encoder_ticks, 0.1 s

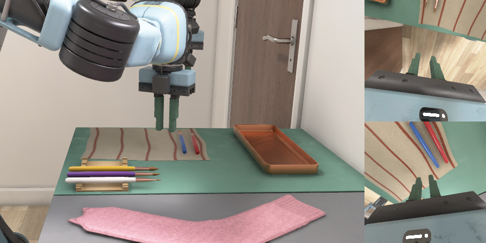R joints 86 24 -80 99 68 -92 7, 459 -73 64, 1 1 -100, 91 -42 1, 19. L joints 103 38 -89 96 84 -87 -33, 511 189 127, 0 0 -100, -100 1 0, 26. Torso joints 456. Base. Camera 385 -1066 339, 11 96 -26, 99 -10 4
3030,2318,1135,3169,2818,998,2128,19,3216,2482,1036,3142,3000,1059,1678,26,456,0,0,2048

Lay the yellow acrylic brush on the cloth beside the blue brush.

2986,2414,1162,3305,2802,972,2347,19,3216,2482,1036,3142,3000,1059,1678,26,456,0,0,2048
